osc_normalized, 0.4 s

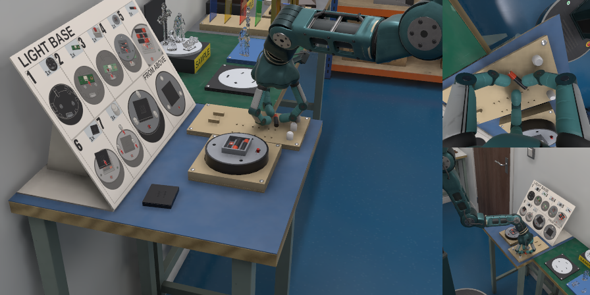R 362 -278 836, -1 0 -100, -25 97 0, 23, tips 0 -20 136, 17 10 137, -17 10 136. Base. Camera 485 824 1424, -1 -86 -51, -100 1 0

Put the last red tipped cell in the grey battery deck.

[0.000, -0.001, -0.022, 0.000, 0.000, 0.000, 0.69, 0.000, 0.000, 0.000, 0.000, 0.000, 0.000, 0.000, 0.000, 0.000, 0.000, 0.000, 0.000]
